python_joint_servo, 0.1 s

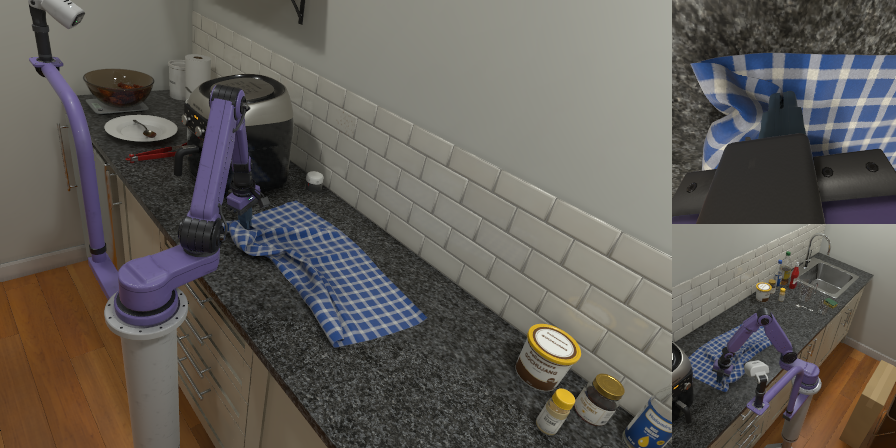R joints -9 -36 28 122 -11 21 -56, 389 261 20, 16 6 -99, 92 36 17, 2. Camera -245 -765 809, 60 60 -53, 77 -62 16
arm.servo_j([-0.158, -0.636, 0.497, 2.130, -0.198, 0.364, -0.976])
arm.gripper.move(0.002)

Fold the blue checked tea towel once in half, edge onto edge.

arm.servo_j([-0.159, -0.636, 0.493, 2.126, -0.195, 0.373, -0.980])
arm.gripper.move(0.000)
